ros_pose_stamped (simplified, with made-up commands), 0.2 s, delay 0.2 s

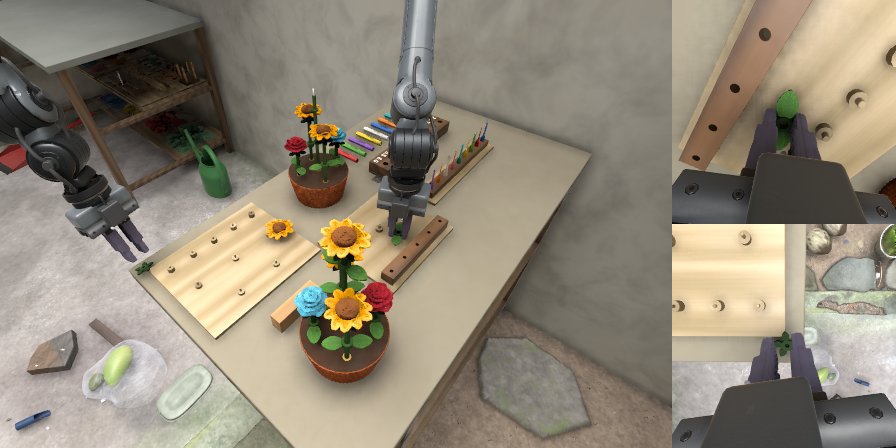R 157 -376 65, 22 19 -96, 64 -77 0, 17. L 241 147 23, 0 1 -100, -60 -80 -1, 17. Base. Camera 723 -150 601, -67 22 -71, 32 95 -2
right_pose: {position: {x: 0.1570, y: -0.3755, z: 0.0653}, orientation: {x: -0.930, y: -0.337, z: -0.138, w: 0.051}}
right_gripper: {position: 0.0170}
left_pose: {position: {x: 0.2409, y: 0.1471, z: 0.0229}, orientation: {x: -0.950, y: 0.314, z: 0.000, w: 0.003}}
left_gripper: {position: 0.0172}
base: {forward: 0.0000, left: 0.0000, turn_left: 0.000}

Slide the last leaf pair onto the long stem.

left_pose: {position: {x: 0.2391, y: 0.1462, z: 0.0780}, orientation: {x: -0.971, y: 0.241, z: -0.001, w: 0.003}}
left_gripper: {position: 0.0113}
base: {forward: -0.0001, left: -0.0001, turn_left: 0.000}
